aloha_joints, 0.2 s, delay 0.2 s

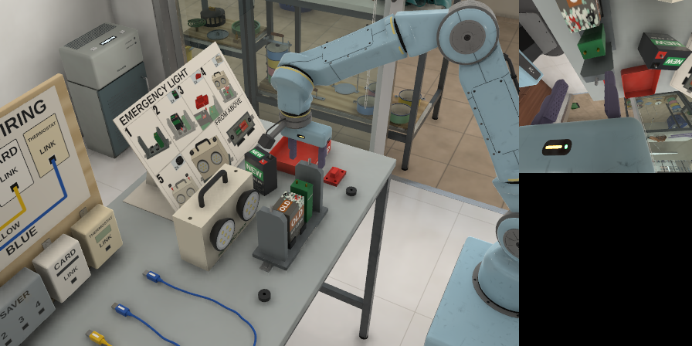R joints 19 28 34 95 -37 74 89, 562 46 186, 0 1 -100, 100 0 0, 59. Torso joints 457. Camera 115 893 928, 42 -65 -64, -86 -51 -4
[0.327, 0.482, 0.590, 1.653, -0.644, 1.289, 1.556, 0.82, 0.457]

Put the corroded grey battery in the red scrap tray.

[0.169, 0.547, 0.582, 1.629, -0.668, 1.246, 1.731, 0.82, 0.457]
